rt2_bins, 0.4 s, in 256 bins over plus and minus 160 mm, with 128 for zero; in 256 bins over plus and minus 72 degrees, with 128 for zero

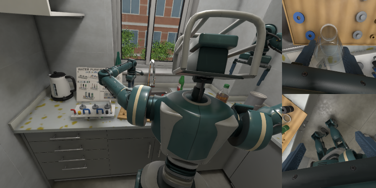R 281 -249 459, 0 0 -100, -48 -88 0, 110. L 535 400 169, 0 0 -100, -100 8 0, 58. Base. Camera -428 116 686, 85 17 -50, 24 -97 7

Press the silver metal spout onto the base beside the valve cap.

0 128 128 128 128 128 128 0 115 120 136 128 128 155 147 128 128 128
